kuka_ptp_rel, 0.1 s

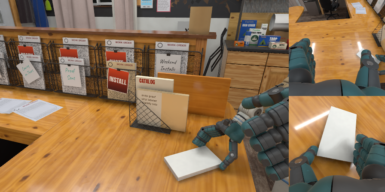R joints -22 -1 95 -1 -29 77, 401 -295 39, 69 -10 -72, 5 -98 18, 121, tips 0 -78 180, 43 70 183, 14 70 183, -14 70 183, -43 70 183. L joints 32 -1 102 30 -83 62, 652 10 449, 58 -58 -57, -73 -68 -5, 156, tips 0 97 180, 43 -93 183, 14 -93 183, -14 -93 183, -43 -93 183. Torso joints 711. Camera 1005 197 653, -42 -81 -41, -88 47 0

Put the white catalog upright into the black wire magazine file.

R: PTP_REL {A1 0.05, A2 0.04, A3 -0.17, A4 -0.01, A5 0.11, A6 0.05}
R: GRIP(102.3)
R: SET_thumb({thumb_x 0.0, thumb_y 2.9, thumb_z 0.1})
R: SET_index({index_x 0.0, index_y -2.6, index_z 0.2})
R: SET_middle({middle_x 0.0, middle_y -2.6, middle_z 0.2})
R: SET_ring({ring_x 0.0, ring_y -2.6, ring_z 0.2})
R: SET_little({little_x 0.0, little_y -2.5, little_z 0.1})
